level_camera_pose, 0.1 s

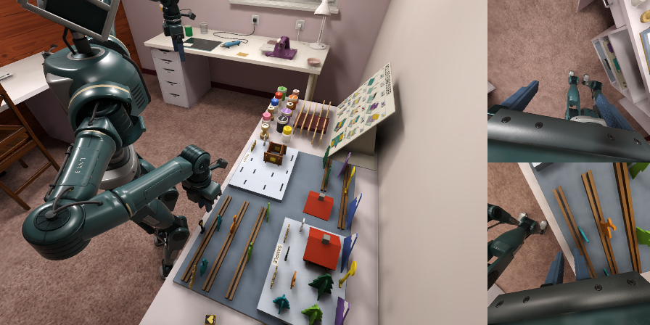R -120 631 433, 1 100 0, 85 -1 -53, 19. L -281 399 1070, 0 100 0, 41 0 -91, 110. Base. Camera 1601, 0 71 71, 100 0 0
R470658358501600500585499447019 L430600518500600500541500409110 B500500500

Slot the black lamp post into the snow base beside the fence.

R466658350500600500584499446019
